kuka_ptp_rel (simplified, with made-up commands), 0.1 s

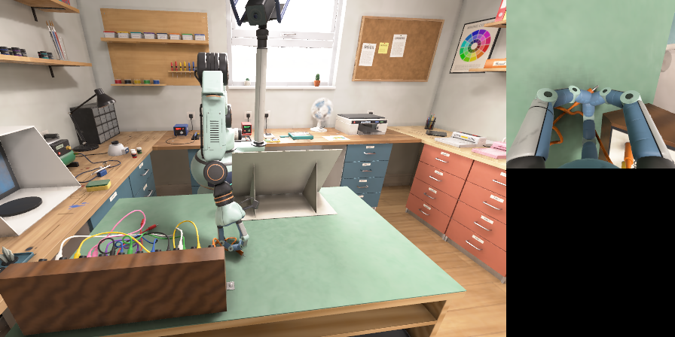R joints 2 46 104 84 17 -59, 576 54 839, 38 28 -88, 87 -44 24, 0, tips 0 -6 132, 1 3 132, -8 1 132. Torso joints 307. Base. Camera 1140 12 1339, -92 13 -38, 13 99 1

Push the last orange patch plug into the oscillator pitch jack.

PTP_REL {A1 -0.02, A2 0.62, A3 -0.44, A4 0.44, A5 -0.04, A6 -0.45}
GRIP(20.0)
